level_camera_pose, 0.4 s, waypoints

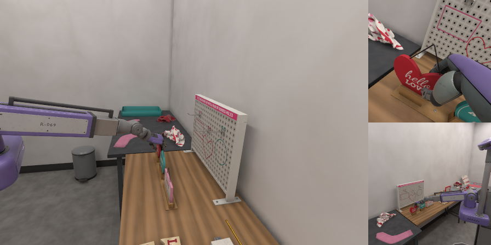R -133 469 1000, 3 93 36, 92 -16 34, 23, tips 15 35 122, 21 74 123, 4 71 123, -13 68 119, -27 70 108. Base. Camera 567, 2 29 96, 100 -6 0
R467617500503593536592484534023t500500500i500500500m500500500r500500500l500500500 B500500500

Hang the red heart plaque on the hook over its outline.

R467617500503593536592484534005t502514496i502496500m499496501l500499500
